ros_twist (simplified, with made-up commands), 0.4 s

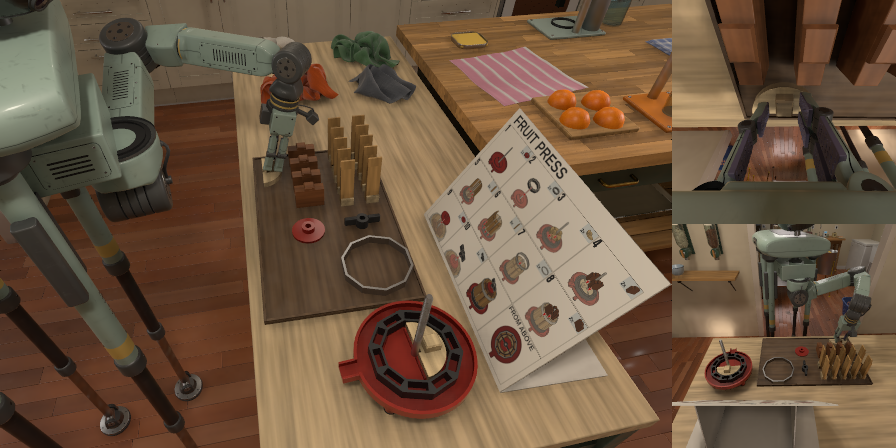R 527 148 56, -25 7 -97, -26 -97 0, 38. Base. Camera 301 -699 702, 30 64 -71, 91 -42 0

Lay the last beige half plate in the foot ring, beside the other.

twist: {linear: {x: 0.000, y: 0.000, z: -0.012}, angular: {x: 0.00, y: -0.02, z: -0.02}}
gripper: {position: 0.038}
cmd_vel: {linear: {x: 0.000, y: 0.000}, angular: {z: 0.000}}
